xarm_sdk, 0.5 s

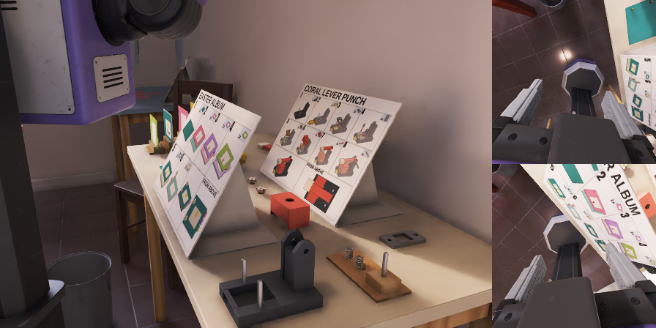R 334 -132 1134, 0 0 -100, 0 -100 0, 94. L 461 186 1175, 0 0 -100, 0 -100 0, 94. Base. Camera -555 -467 1190, 94 15 -30, 16 -99 -1
right.set_servo_cartesian([333.8, -132.0, 1134.0, -180.0, 0.0, 0.1])
right.set_gripper_position(850)
left.set_servo_cartesian([461.5, 185.6, 1175.3, -180.0, 0.0, 0.0])
left.set_gripper_position(850)
base.move(0.0, 0.0, 0.0)

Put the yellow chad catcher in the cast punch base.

right.set_servo_cartesian([333.7, -132.1, 1134.0, -180.0, -0.1, 0.1])
left.set_servo_cartesian([461.2, 185.7, 1175.6, -180.0, 0.0, 0.0])
base.move(98.1, 0.0, 0.0)
